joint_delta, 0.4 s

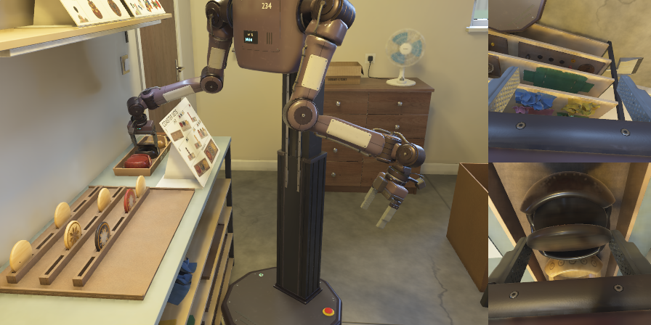R joints -15 24 50 65 -21 -74 -67, 156 -679 70, -28 -22 -93, 62 -78 -1, 86. L joints 25 -7 137 94 -50 -103 -123, 86 411 70, 35 -29 -89, 64 77 0, 110. Torso joints 944. Base. Camera 1165 912 696, -67 -64 -37, -69 73 -2

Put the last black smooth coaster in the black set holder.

R504512485457510536499515 L501500501501500500499500 B500500500
